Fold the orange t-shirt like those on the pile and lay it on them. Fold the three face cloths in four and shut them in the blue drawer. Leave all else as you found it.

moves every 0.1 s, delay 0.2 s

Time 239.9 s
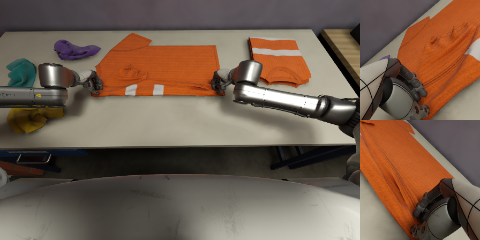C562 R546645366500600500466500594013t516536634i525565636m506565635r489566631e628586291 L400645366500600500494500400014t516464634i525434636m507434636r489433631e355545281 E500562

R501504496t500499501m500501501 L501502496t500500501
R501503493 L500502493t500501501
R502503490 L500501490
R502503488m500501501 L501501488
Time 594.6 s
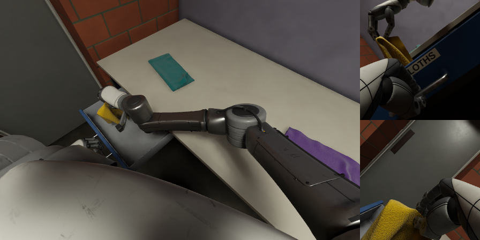C558 R423628350460582541427445540000t519550631i524567636m506566636r489560631e547590299 L400676316538585537440553440000t519450631i519441635m506446633r489443631e379603214 E522558

Rt502521489 Lt502477488
Rt502521489 Lt502477488
Rt502521489 Lt502477488
R501499499t502521489 Lt502477488
R501503499t502521489 Lt502477488
R502508499t502521489 Lt502477488
R502513498t502521489 Lt502477488
R503518498499500499500t502521489 Lt502477488
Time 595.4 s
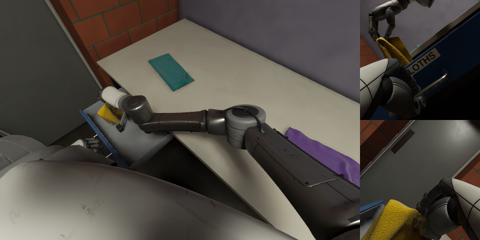C558 R424631350460582541427445540000t519550631i524567636m506566636r489560631e546592298 L400676316538585537440553440000t519450631i519441635m506446633r489443631e379603214 E522558

R503518497t502521489 Lt502477488
R504515497t502521489 Lt502477488
R506511494499500499500t502521489 Lt502477488
R510509491498500498500t502521489 Lt502477488
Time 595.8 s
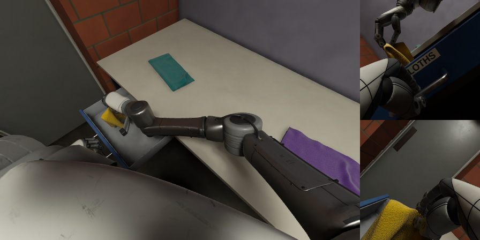C558 R425638350461583540427446541000t519550631i524567636m506566636r489560631e546597294 L400676316538585537440553440000t519450631i519441635m506446633r489443631e379603214 E522558

R513507487498500498500t502521489e512494506 Lt502477488
R515506484498500498500t502521489e514493507 Lt502477488
R515505484497500497500t502521489e514494505 Lt502477488
R513505485497499497500t502521489e511495504 Lt502477488
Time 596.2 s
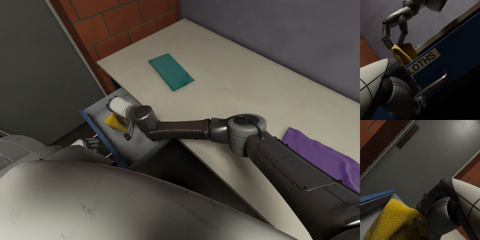C558 R430642345463585538425449543000t519550631i524567636m506566636r489560631e551596296 L400676316538585537440553440000t519450631i519441635m506446633r489443631e379603214 E522558

R513506486497499497500t502521489e511495504 Lt502477488
R513506485497500497500t502521489e510495504 Lt502477488
R513507486497500497500t502521489e509494504 Lt502477488
R512508487497500497500t502522489 Lt502477488
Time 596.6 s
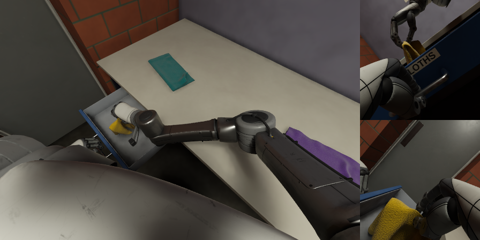C558 R436645338467588533423455545000t519550631i524567636m506565636r489560631e557595297 L400676316538585537440553440000t519450631i519441635m506446633r489443631e379603214 E522558

R512509489497500496500t502522489e506498501 Lt502477488
R511510489496500496500t502522489e505503498 Lt502477488
R510512489496500496500t502522489r500499500e504503498 Lt502477488
R509513489496500496500t502522489i498478492e503504497 Lt502477488
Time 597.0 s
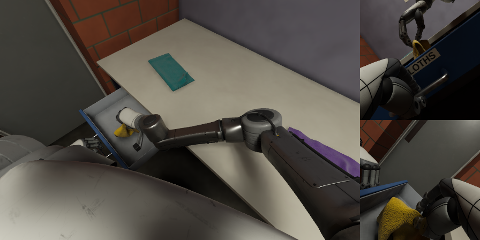C558 R440649334471591529421460547001t519550631i524567636m506565636r489560631e560595297 L400676316538585537440553440000t519450631i519441635m506446633r489443631e379603214 E522558

R508512491497500496500t502522488e502505496 Lt502477488
R506509494498500497500t502522488e501506496 Lt502477488
R503505496t502523488m500488495 Lt502477488
R501501498499500500500t502523488 Lt502477488
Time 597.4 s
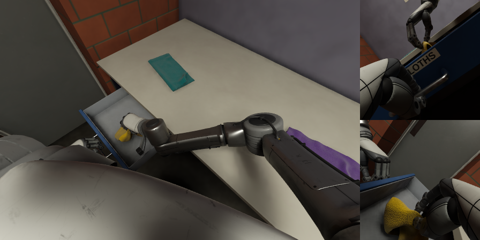C558 R444655331476594525419466548000t519549631i526566636m506565636r489559632e562598295 L400676316538585537440553440000t519450631i519441635m506446633r489443631e379603214 E522558

Rt502523488 Lt502477488
Rt502524488r500499500 Lt502477488
Rt502524488 Lt502477488
R499496499t502524488 Lt502477488
R498493501499500499500t502524488 Lt502477488
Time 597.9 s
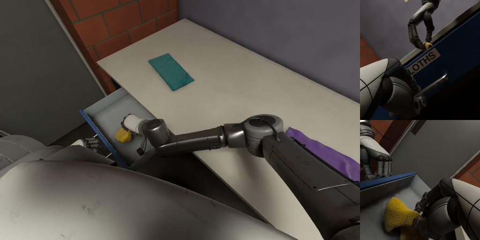C558 R444655330476594524419467549000t519549631i526566636m506565636r489558632e562598295 L400676316538585537440553440000t519450631i519441635m506446633r489443631e379603214 E522558

R496488502t502524488i496479491 Lt502477488
R496483503499501499500t502524488 Lt502477488
R496480503498501498500t502524488 Lt502477488
R497478502t502524488 Lt502477488
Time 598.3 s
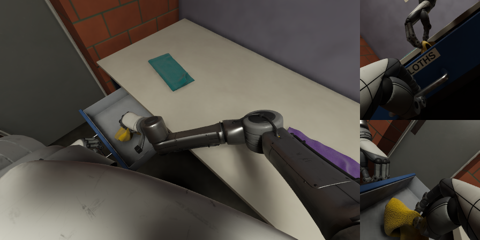C558 R442651332477595523419468550000t519549632i525566636m506565636r489558632e560594298 L400676316538585537440553440000t519450631i519441635m506446633r489443631e379603214 E522558

R498477501499501499500t502524488 Lt502477488
R499476501498501499500t502524488e496476512 Lt502477488
R499475500498501498500t502524487i498478491e496472513 Lt502477488
R500473500498501498500t502524487e497474511 Lt502477488
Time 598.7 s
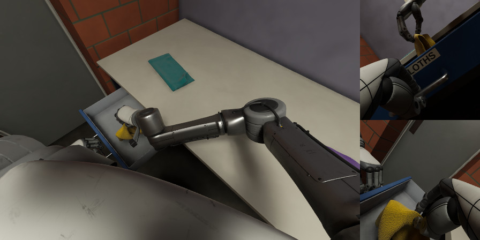C558 R441642333480596521419472551000t519549632i524566636m506565636r489558632e559584303 L400676316538585537440553440000t519450631i519441635m506446633r489443631e379603214 E522558

R500472499498501498500t502524487e496474510 Lt502477488
R501471499498502498500t502524488e497474509 Lt502477488
R503467499498503498500t502524488m500488495e497469510 Lt502477488
R505462499497504498500t502524487e498457512 Lt502477488
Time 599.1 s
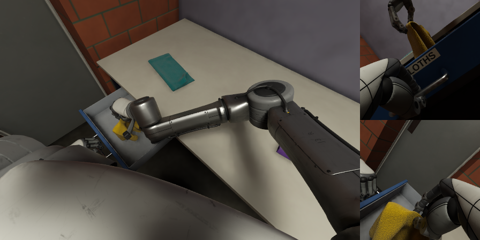C558 R441629333483597518420476555000t518549632i527565636m506565636r489558632e558573307 L400676316538585537440553440000t519450631i519441635m506446633r489443631e379603214 E522558

R507458499497504498500t502525487e499446512 Lt502477488
R511455499497504498500t502525487r500499500e502447509 Lt502477488
R513457498496505498500t502525487e507454505 Lt502477488
R515461498496505497500t503525487e506461503 Lt502477488
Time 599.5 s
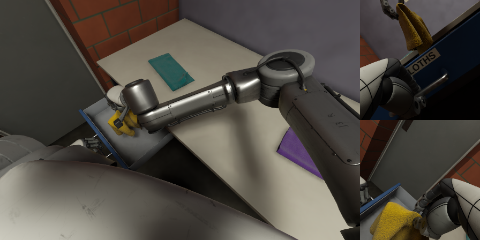C558 R444613333486598515422480560000t518549632i527565636m506565636r489558632e560553311 L400676316538585537440553440000t519450631i519441635m506446633r489443631e379603214 E522558

R516470498497505497500t503525487e507469502 Lt502477488
R518480499497505498500t503525487e510477500 Lt502477488
R522487501498507499500t503525487 Lt502477488
R526492501498508499500t503525487 Lt502477488
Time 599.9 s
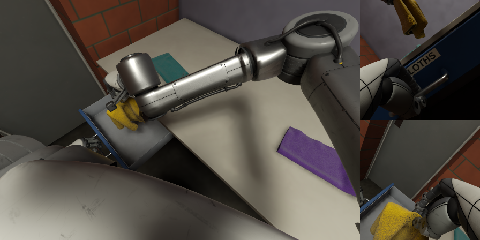C558 R451601333490599511427485566000t518548632i527565636m506565636r489557632e564540312 L400677316538585537440553440000t519450631i519441635m506446633r489443631e379603214 E522558

R531494502499509499500t503525487 Lt502477488
R535495504499509499500t503525487 Lt502477488
R540496505499509499500t503525487m500487495 Lt502477488
R544496507499509499500t503525487e534504493 Lt502477488
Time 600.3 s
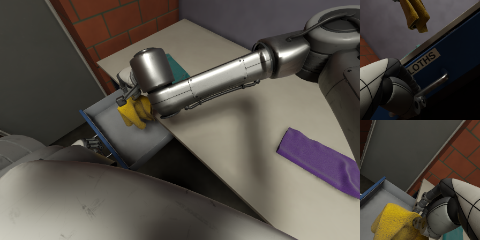C558 R464599334492599510436487576000t518548632i527564636m506565636r489557632e574539311 L400677316538585537440553440000t519450631i519441635m506446633r489443631e379604214 E522558

R548495508500509499500t503525487e538503491 Lt502477488
R550496510499509499500t503526487m499487494e540498489 Lt502477488
R552496511499509499500t503526487e540494486 Lt502477488
R553497512499509499500t503526487e540495484 Lt502477488
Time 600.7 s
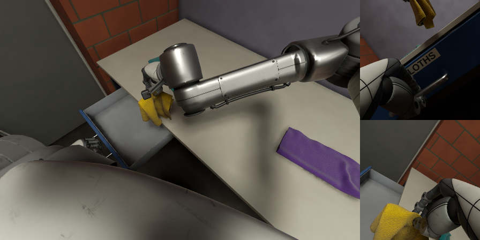C558 R484597338494599510446488584000t518548632i527564636m507565636r489557632e590540307 L400677316538585537440553440000t519450631i519441635m506446633r489443631e379604214 E522558

R554496514499509499500t503526487e538494481 Lt502477488
R554497515499510499500t503526487e537493480 Lt502477488
R553498515499510499500t503526487e533495480 Lt502477488
R551496517500509499500t503526486e530492480 Lt502477488r500503499
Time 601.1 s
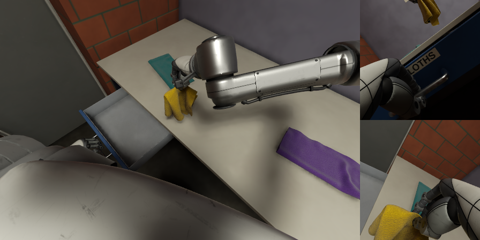C558 R507595344495599509458490590000t518548632i528564636m507565636r489557632e607536298 L400675316538585537440553440000t519450631i519441635m506446633r489443631e378603214 E522558

R550498518500509499500t503526486i494479492 Lt502477488
R548499519499509499500t503526486 Lt502477488
R544498520499510499500t503526486 Lt502477488
R540499521500511500500t503527486i496479491m499486494r500499500 Lt502477488
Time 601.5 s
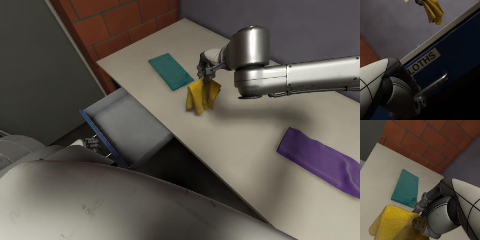C558 R528595353497600509471491595000t518548632i526564636m507565636r489557632e620535289 L400676316538585537440553440000t519450631i519441635m506446633r489443631e379603214 E522558

R538499522500513500500t503527486 Lt502477488
R539499523500514499500t503527486e507498494 Lt502477488
R538499523501515499500t503527486e503497497 Lt502477488
R537500523501515500500t503527486e502501498 Lt502477488
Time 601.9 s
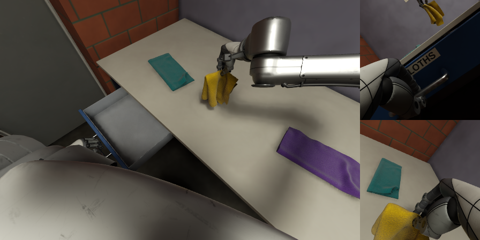C558 R545595363499600508488492599000t518548632i526564636m507565637r489556632e624535285 L400676316538585537440553440000t519450631i519441635m506446633r489443631e379603214 E522558

R538502524501515500500t503527486e501503499 Lt502477488
R538502525500515499500t503527486 Lt502477488
R537501526500514499500t503527486i496479491 Lt502477488
R537502527501514500500t503527486 Lt502477488
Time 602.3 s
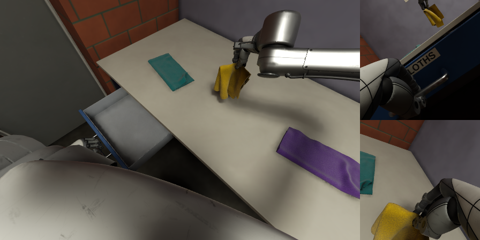C558 R563596375501600508513492599000t518548632i526564636m507564637r489556632e625535284 L399676316538585537440553440000t519450631i519441635m506446633r489443631e379603214 E522558

R537503527501515500500t503527486 Lt502477488
R536503528501515499500t503527486e491504509 Lt502477488
R535503530501515499500t503527486e487504512 Lt502477488
R534504531501515499500t503527486e484507514 Lt502477488
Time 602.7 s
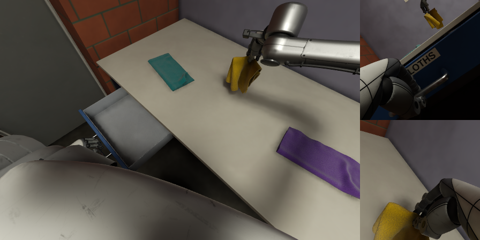C558 R577598386503600507531492595000t518548632i526564636m507564637r489556631e623538287 L399677316538585537440553440000t519450631i519441635m506446633r489443631e379604214 E522558

R528504526501512499500t503527486e485508513 Lt502477488
R521501519501509499500t503527486e486504511 Lt502477488
R512500510501506499500t503527486 Lt502477488
Rt503527486 Lt502477488
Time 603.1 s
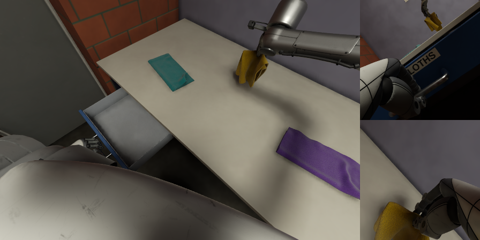C558 R590600398504600507548492587000t518548632i526564636m507564637r489556631e617540292 L399677316538585537440553440000t519450631i519441635m506446633r489443631e379603214 E522558

Rt503527486 Lt502477488
Rt503527486 Lt502477488
Rt503527486 Lt502477488
Rt503527486 Lt502477488
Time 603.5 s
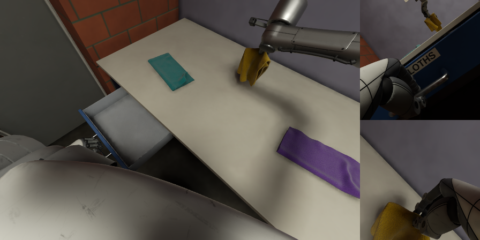C558 R591599399505600507550491586000t518548632i526564636m507564637r489556631e616539292 L400676316538585537440553440000t519450631i519441635m506446633r489443631e379603214 E522558

R500500499t503527486 Lt502477488
Rt503527486 Lt502477488
Rt503527486 Lt502477488
Rt503527486 Lt502477488
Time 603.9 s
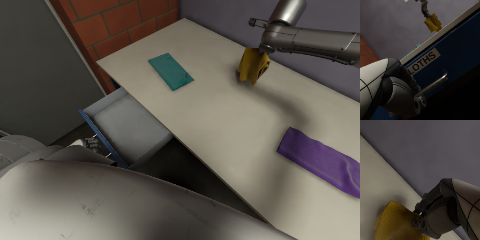C558 R591599399505600507550491586000t518548632i526564636m507564637r489556631e616539293 L400676316538585537440553440000t519450631i519441635m506446633r489443631e379603214 E522558

Rt503527486 Lt502477488
Rt503527486 Lt502477488
Rt503527486 Lt502477488
Rt503527486 Lt502477488
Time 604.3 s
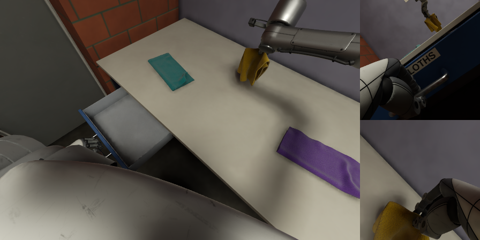C558 R591599399505600507550491586000t518548632i526564636m507564637r489556631e616539293 L400676316538585537440553440000t519450631i519441635m506446633r489443631e379603214 E522558

Rt503527486 Lt502477488
Rt503527486 Lt502477488
Rt503527486 Lt502477488
Rt503527486 Lt502477488
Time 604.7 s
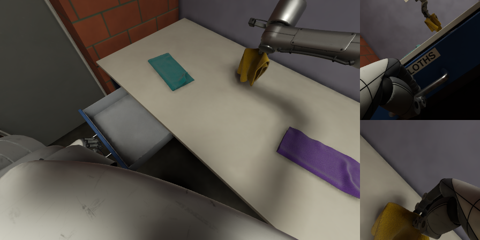C558 R591599399505600507550491586000t518548632i526564636m507564637r489556631e616539293 L400676316538585537440553440000t519450631i519441635m506446633r489443631e379603214 E522558

Rt503527486 Lt502477488
Rt503527486 Lt502477488
Rt503527486 Lt502477488
Rt503527486 Lt502477488
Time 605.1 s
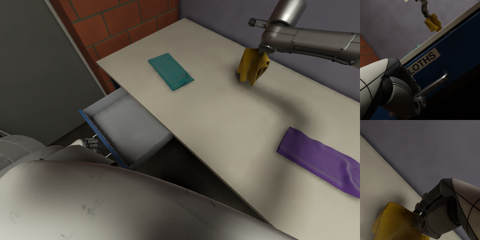C558 R591599399505600507550491586000t518548632i526564636m507564637r489556631e616539293 L400676316538585537440553440000t519450631i519441635m506446633r489443631e379603214 E522558

Rt503527486 Lt502477488
Rt503527486 Lt502477488
Rt503527486 Lt502477488
Rt503527486 Lt502477488
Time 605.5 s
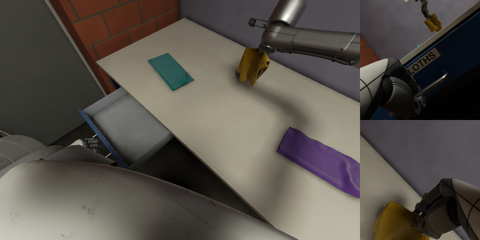C558 R591599399505600507550491586000t518548632i526564636m507564637r489556631e616539293 L400676316538585537440553440000t519450631i519441635m506446633r489443631e379603214 E522558

Rt503527486 Lt502477488
R500498496500499501500t502524488i496481492m499488494 Lt502477488
R500498488500495501500t502520491i497483493m499489495 Lt502477488
R501498478500491500500t501518492i497484494m499490495 Lt502477488
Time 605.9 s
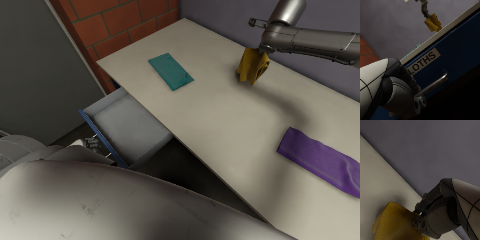C558 R590599399505600507549491587000t518548632i525564636m507564637r489556631e616539292 L400676316538585537440553440000t519450631i519441635m506446633r489443631e379603214 E522558

R501497466499486500500t501516493i498485494 Lt502477488
R499497459499483501500t501515494i497486495m499491496e532492469 Lt502477488
R499497456498482501500t501514494i498486495e530491468 Lt502477488
R498498456498481500500t501514494e527492468 Lt502477488
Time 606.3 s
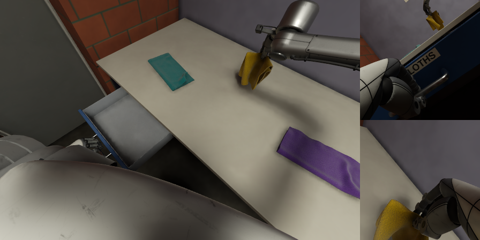C558 R590599386503600508532491594000t518548633i525564636m507564636r489556631e627538282 L399676316538585537440553440000t519450631i519441635m506446633r489443631e379603214 E522558

R498499457498481501500t501513495i498486495e525492467 Lt502477488
R498499457498481501500t501513495e522490467 Lt502477488
R498499457498481501500t501513495i497487495 Lt502477488
R497498458498481501500t501513495i498487495 Lt502477488
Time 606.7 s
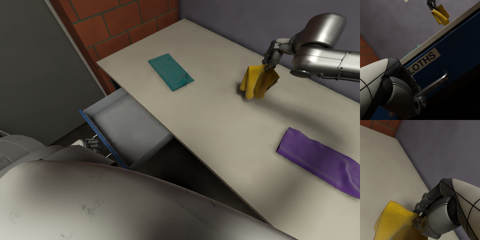C558 R589599368502600507505493600000t518547633i525564636m506563636r489556631e638534268 L399676316538585537440553440000t519450631i519441635m506446633r489443631e379603214 E522558

R497498458498481501500t501513495m500493497 Lt502477488
R496499458497481501500t501513495 Lt502477488
R496500458497481500500t501513495 Lt502477488
R496500459498481500500t501512495 Lt502477488
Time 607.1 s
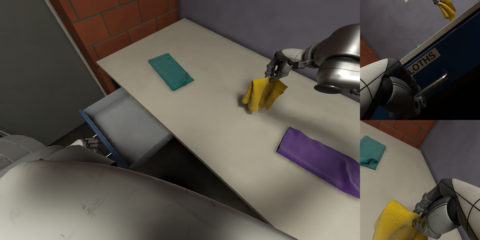C558 R587598349500600504474496596000t518547633i526564636m506563636r489556631e645530254 L399676316538585537440553440000t519450631i519441635m506446633r489443631e378603214 E522558

R495501459498481500500t501512495e506484476 Lt502477488
R494502459497481500500t501512495e505481477 Lt502477488
R494503459497480500500t501512495 Lt502477488
R494504459497481500500t501512496 Lt502477488
